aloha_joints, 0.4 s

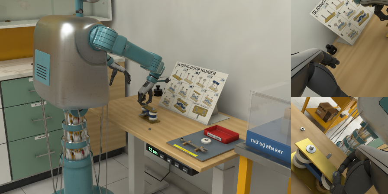R joints 69 3 -89 49 96 -97 -134, 416 -62 69, 0 0 -100, -100 0 0, 2, tips 19 34 106, 18 58 108, 6 44 66. L joints 12 37 -23 127 27 -76 19, 418 199 143, 0 0 -100, -93 36 0, 96, tips 15 12 123, 21 -106 124, 4 -106 125. Torso joints 322. Base. Camera -779 -1623 749, 58 76 -31, 79 -61 0
[0.214, 0.643, -0.406, 2.216, 0.465, -1.333, 0.337, 1.00, 0.015, 0.012, 0.123, 0.021, -0.106, 0.124, 0.004, -0.106, 0.125, 1.200, 0.052, -1.553, 0.854, 1.678, -1.693, -2.333, 0.02, 0.019, 0.034, 0.106, 0.018, 0.058, 0.108, 0.006, 0.044, 0.066, 0.322, 0.000, 0.000, 0.000]

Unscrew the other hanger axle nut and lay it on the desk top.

[0.213, 0.644, -0.404, 2.217, 0.467, -1.332, 0.337, 1.00, 0.015, 0.012, 0.123, 0.021, -0.106, 0.124, 0.004, -0.106, 0.125, 1.227, -0.053, -1.661, 0.835, 1.545, -1.812, -2.678, 0.00, 0.018, 0.035, 0.105, 0.019, 0.056, 0.106, 0.006, 0.044, 0.066, 0.322, 0.000, 0.000, 0.000]
